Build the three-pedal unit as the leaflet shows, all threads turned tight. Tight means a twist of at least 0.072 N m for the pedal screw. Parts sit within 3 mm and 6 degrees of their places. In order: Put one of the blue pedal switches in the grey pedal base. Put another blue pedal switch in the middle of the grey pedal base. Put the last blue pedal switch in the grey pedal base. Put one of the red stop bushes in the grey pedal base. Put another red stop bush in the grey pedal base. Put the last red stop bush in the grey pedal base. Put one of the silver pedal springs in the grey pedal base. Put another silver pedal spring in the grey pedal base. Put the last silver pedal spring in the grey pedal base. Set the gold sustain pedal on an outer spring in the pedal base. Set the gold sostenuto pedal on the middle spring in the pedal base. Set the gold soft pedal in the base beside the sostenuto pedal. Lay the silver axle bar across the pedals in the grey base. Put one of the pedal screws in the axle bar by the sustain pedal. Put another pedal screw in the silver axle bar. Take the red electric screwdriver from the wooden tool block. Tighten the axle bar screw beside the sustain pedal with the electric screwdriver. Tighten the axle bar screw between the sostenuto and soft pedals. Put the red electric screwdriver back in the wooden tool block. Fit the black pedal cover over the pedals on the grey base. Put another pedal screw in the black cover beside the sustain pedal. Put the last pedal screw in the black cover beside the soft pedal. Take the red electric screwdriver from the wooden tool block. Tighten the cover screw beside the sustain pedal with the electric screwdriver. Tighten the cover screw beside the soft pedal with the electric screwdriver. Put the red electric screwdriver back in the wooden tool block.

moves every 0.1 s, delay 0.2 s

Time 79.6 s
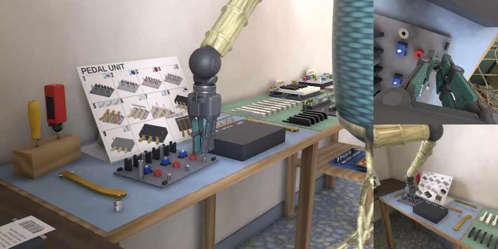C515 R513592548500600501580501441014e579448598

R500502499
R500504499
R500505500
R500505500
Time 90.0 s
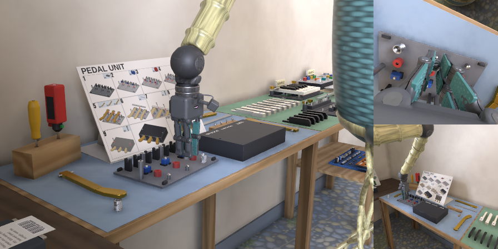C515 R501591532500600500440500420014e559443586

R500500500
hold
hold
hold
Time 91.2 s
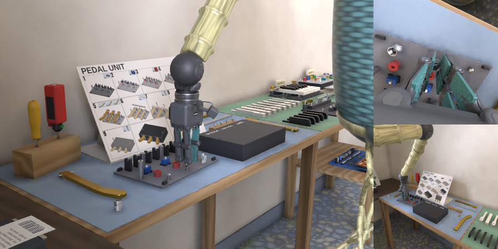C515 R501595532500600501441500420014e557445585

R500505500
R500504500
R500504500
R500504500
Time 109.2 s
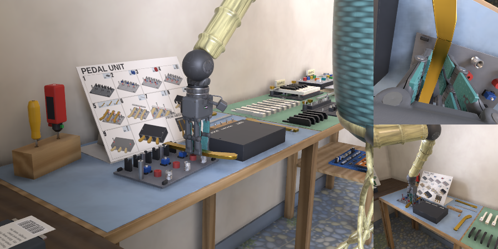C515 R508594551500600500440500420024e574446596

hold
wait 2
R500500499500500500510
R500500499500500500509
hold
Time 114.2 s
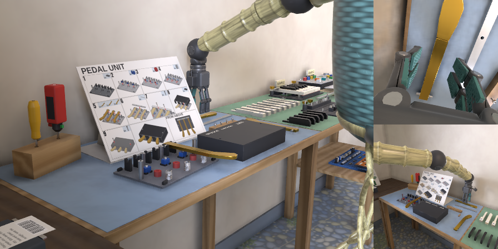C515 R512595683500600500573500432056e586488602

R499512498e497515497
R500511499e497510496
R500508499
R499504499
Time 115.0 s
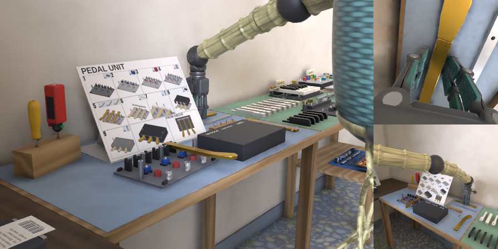C515 R512602683500600500573500432036e584495600

hold
hold
hold
hold
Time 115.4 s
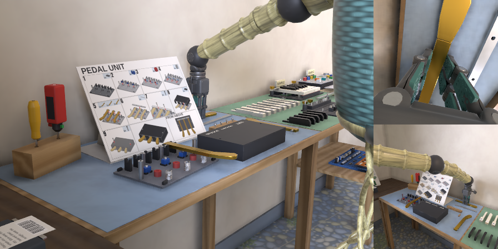C515 R512602683500600500573500432024e584495600

R500495499
R500488499
R502476499
R505463496
R514463488500503500500
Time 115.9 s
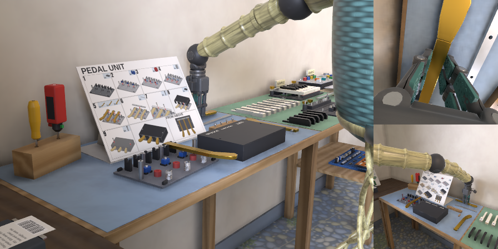C515 R512600683500600500573500432024e585493601

R526474477500506499500
R536485470500508499500e555462515
R539490466499509500500
R540491464499510500500
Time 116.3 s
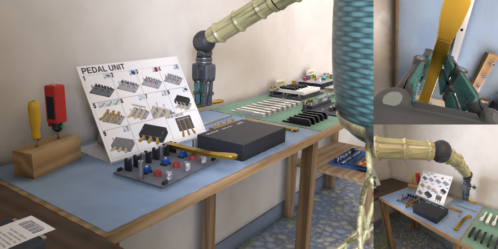C515 R518587677500600501570501429024e600475608

R540492463499510500500e550476505
R538491461499510500500e550480502
R535492458499510500500e545482500
R529492455499511499500e538482498
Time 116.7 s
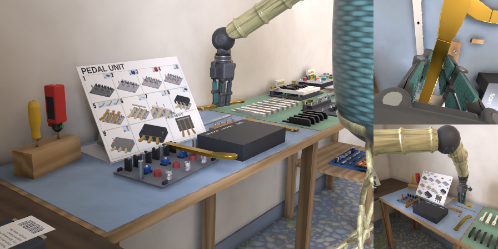C515 R537584660500600501558501418024e623462611

R520493451499513499500e529484497
R509494447499514499500e519487497
R500495446499515499500
R491497447499516499500
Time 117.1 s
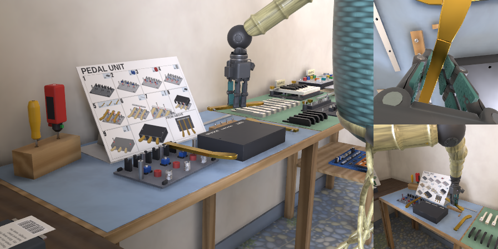C515 R547581641499600501542501409024e640454611

R483498448499516500500e485492500
R478499450499514500500e478493500
R475499451499514500500e474495500
R474499452500514500500e469495499
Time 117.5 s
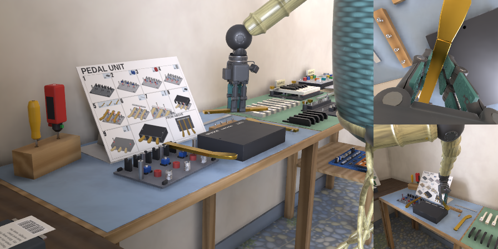C515 R543580618500600500520501402024e639449610

R474499452500513500500e466494498
R474499453499513500500e465495497
R473499453499513500500e464497496
R473498452500513500500e463497495
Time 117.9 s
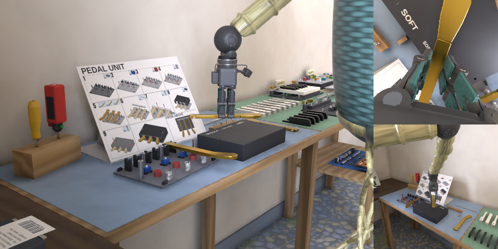C515 R533580600500600501502501400024e625447609

R474498452500514500500e463497494
R474499452499514500500e460499492
R474499453499513500500e461499491
R474499453500513500500e459500489
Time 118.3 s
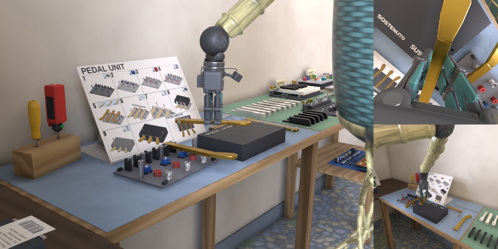C515 R520580577500600500478500402024e609445607

R474499453500513500500e460500488
R474499453500513501500e460501486
R474499453499514501500e461503485
R476500456499513500500e462504484
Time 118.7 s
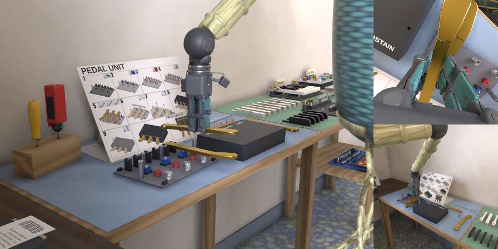C515 R508580556501600500459501409024e590445602

R479503461500512500500e464506484
R484507470500509500500e473509488
R490513482
R496517492499502501500
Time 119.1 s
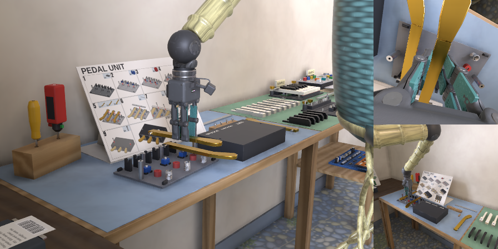C515 R498581538500600500443501418024e573447595

R499516498
R500511501500500500500
hold
hold
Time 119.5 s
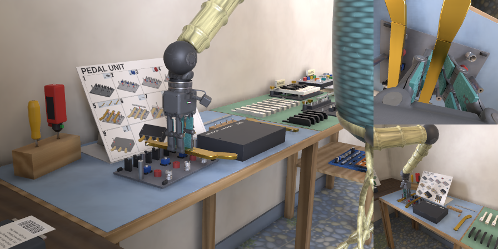C515 R496588535500600500440500420024e567452593

hold
hold
hold
R500500499
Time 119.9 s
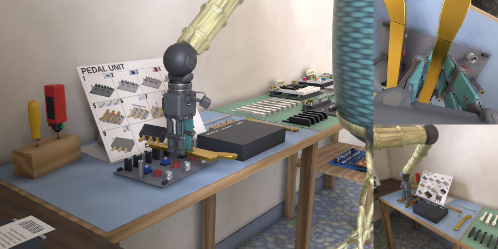C515 R496589535500600500440500420024e566453593

R500501499
R501503499
R501504499501500500500
R501504499
R500504499
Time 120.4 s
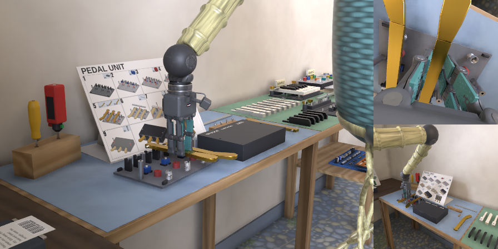C515 R496590535500600500440500420024e566453593

R500504499e499506500
R500504500e500505501
R500504500e499504500
R500504500e498504499
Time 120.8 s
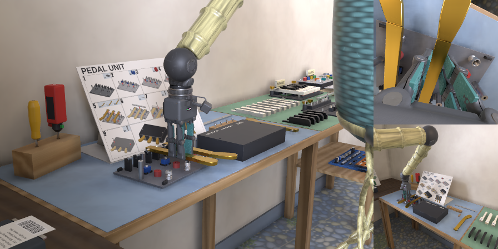C515 R497592535500600501440501420024e565455592

R500504499e501504501
Re500502500
hold
R500500500
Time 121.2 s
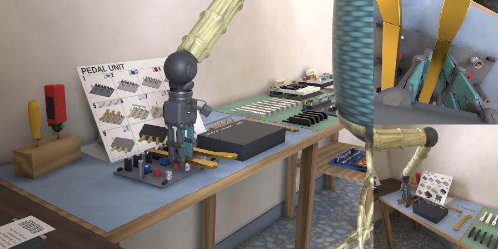C515 R497594535500600501440501420024e565456592

hold
R500501500500500499510
R500501500500500499509
hold
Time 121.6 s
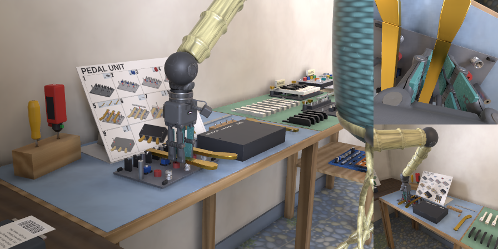C515 R497594535500600501440501420024e565456592

R500499499499500500500
hold
R501494500
R501488501
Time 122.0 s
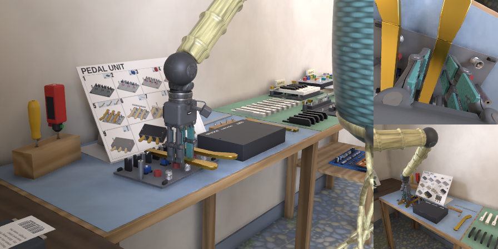C515 R497594535500600501441501420033e565456592

R504479505
R510473512500500500503e521481509
R520480525e531485514
R528493536500501500505e539492518
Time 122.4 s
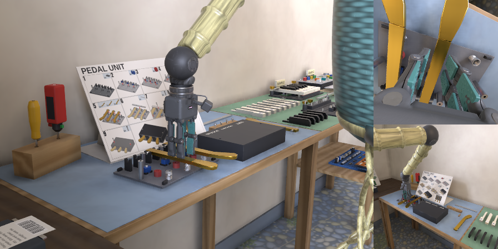C515 R497589536500600500440500420033e567452593

R532500541e542496518
R533501542e544496517
R532500540e543497515
R533500540500501499504e543497513
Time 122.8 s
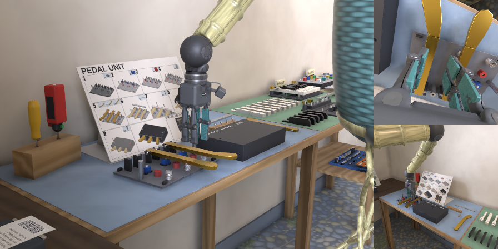C515 R508584550500600500440500420038e583448600

R532499541e543497511
R532500541501501500500e545499510
R532500541501501500500e544499508
R533500541500501500504e544499506
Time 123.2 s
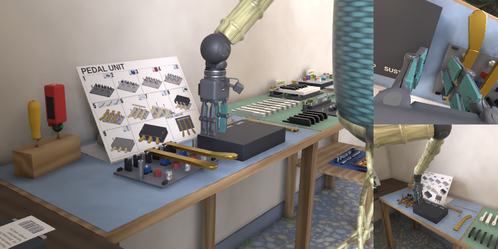C515 R523584567500600500439500421042e603446606

R533499541e543500504
R532499541501501499500e542502503
R532500540e541503502
R532500540500501500504e540503500
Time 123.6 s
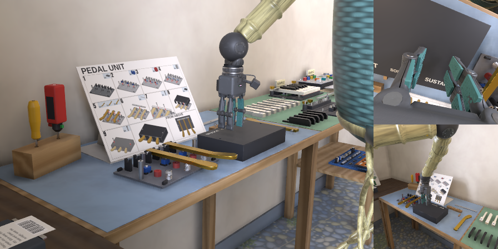C515 R537584586499600500438499421046e623446609

R532500541e540503499
R532499541e538505498
R532499540501501499503e536505497
R531500540501501499505e535505496
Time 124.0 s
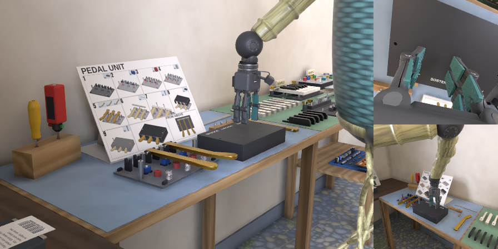C515 R551584604499600500437499422050e642448609

R532500541e534505495
R532500540500501500500e531507495
R532499540e528508495
R532499541501501500504e524508495
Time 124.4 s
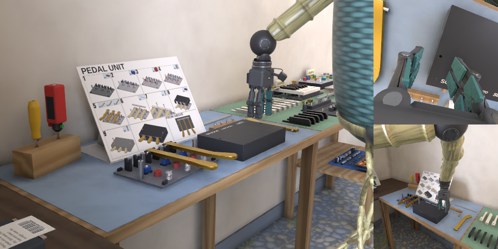C515 R564585619500600500436500423055e658450608

R532500541e524507494
R531501538e520508495
R523512528500501499500e506507499
R512524517e491510504
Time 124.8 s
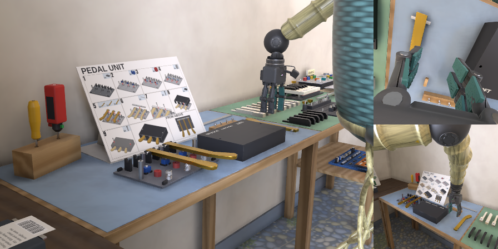C515 R580585639499600500435499424059e670454605

R504525507e489507504
R500517501501500500500
R500507498
R500501498
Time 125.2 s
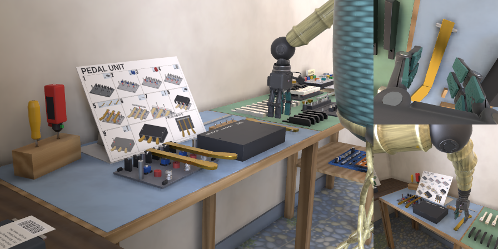C515 R587593649500600499435499424059e669458606

hold
hold
R496501502500500500497
R492503506500500500488
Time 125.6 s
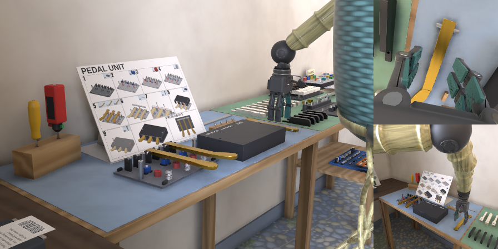C515 R587595648500600500435500424059e668458606

R488506509
R485508510500500500493
R486509510
R489510507501500500497
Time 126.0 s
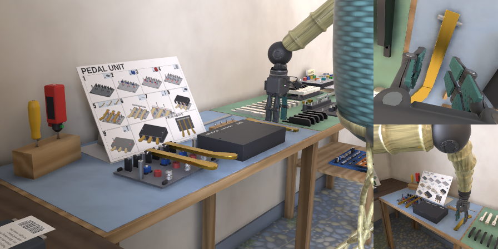C515 R584596651500600500435500424047e663459608

R494510503
R498509501
R500505500e501505500
R500501499500500500477
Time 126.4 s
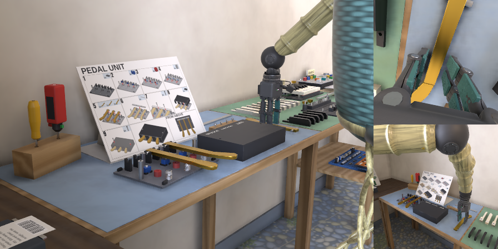C515 R580601654500600500435500424037e655461609

hold
hold
hold
R500498500
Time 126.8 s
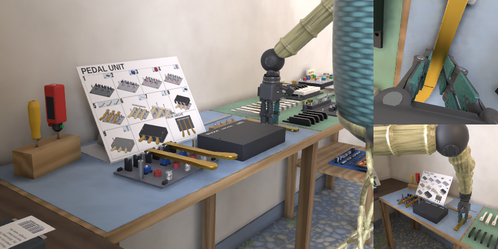C515 R580603654500600500435500424024e655462610

R500493500
R500484499
R499470498
R499458497500498500500
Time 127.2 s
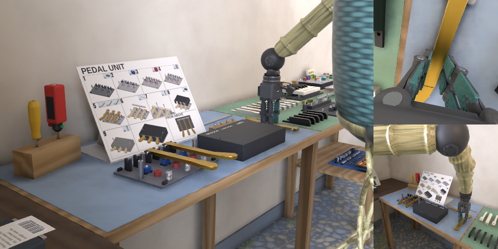C515 R580602654500600500435500424024e655462609

R494454491500488500500e520484494
R488458483500478500500e518486494
R479474471500472499500e503490498
R472489461500471499500e491492501
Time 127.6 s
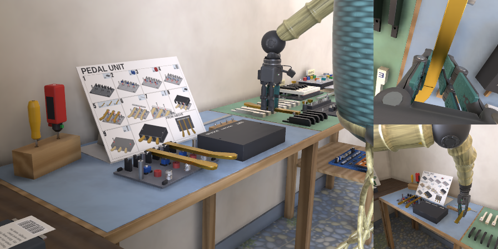C515 R579586653500600500441500420024e663455607

R469498456500471500500e483494503
R468498455500471500500e478495504
R469498454500471500500e475494504
R469499454499472500500e473495504
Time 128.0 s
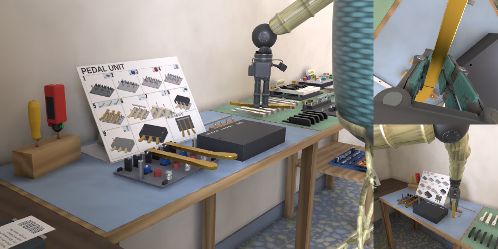C515 R566580636500600500485500401024e660451607

R469499456499472500500e472494503
R469499456500472500500e470495503
R469499455500471501500
R469498455499471501500
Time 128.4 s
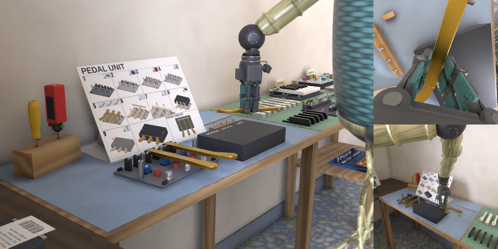C515 R553580616501600500528500404024e648448609

R470499455499472500500e463496500
R469499456500472500500e462498499
R469499456500472500500e460498498
R469498455500471500500e459498497
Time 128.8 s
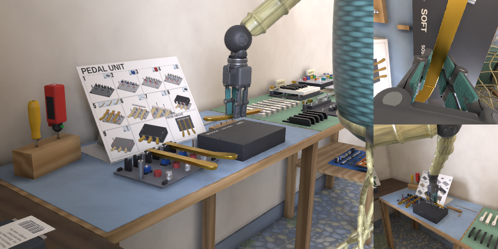C515 R539580597501600500566500425024e633446610

R470499454500471500500
R470499455499472501500
R469498456499472501500e457498491
R470499456500472500500e456501490
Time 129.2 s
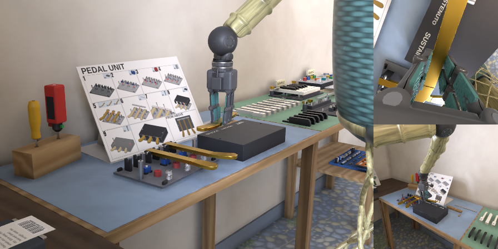C515 R526580577501600501592500461024e614445608

R470499456500472500500e455502488
R469499456500472500500e455501486
R469499456499471500500e456502484
R470499456499471500500e456503482
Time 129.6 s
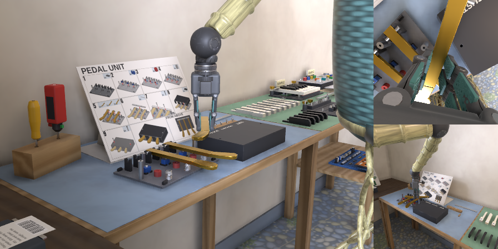C515 R512580558501600501600499503024e594444603

R470499455500472501500e456502480
R470499456500472501500e458503479
R469499456500472501500e461505479
R470500457500472500500e461506477
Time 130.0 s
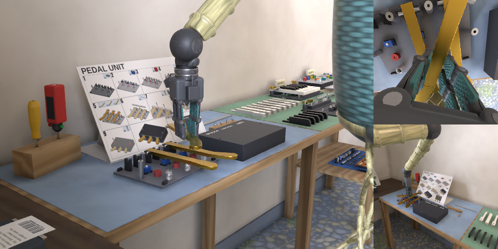C515 R501580542501600501592499540024e574445595

R474503463499475500500e466507479
R480507471499480500500e473510483
R489513483500489501500e483513490
R497518495500496501500
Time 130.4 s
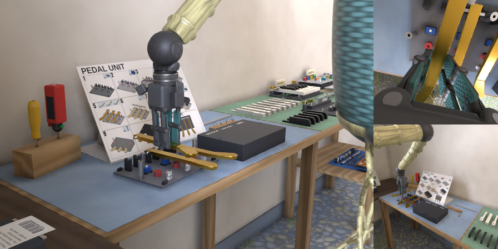C515 R487581522501600501565499576024e557448586

R501518500
R501514500
R500507500
hold
